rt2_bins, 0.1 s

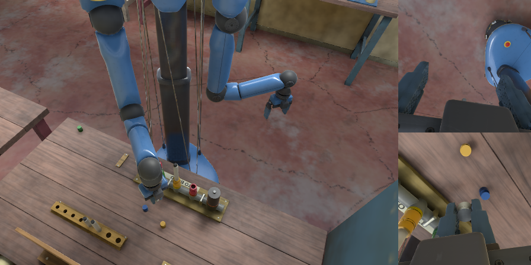R 530 -82 149, 0 -1 -100, 51 -86 0, 20. L 106 500 142, 0 0 -100, 26 -97 0, 94. Base. Camera 981 23 1135, -61 7 -79, 7 100 3

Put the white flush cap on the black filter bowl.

0 131 147 131 128 128 128 255 128 128 128 128 128 128 0 128 128 128
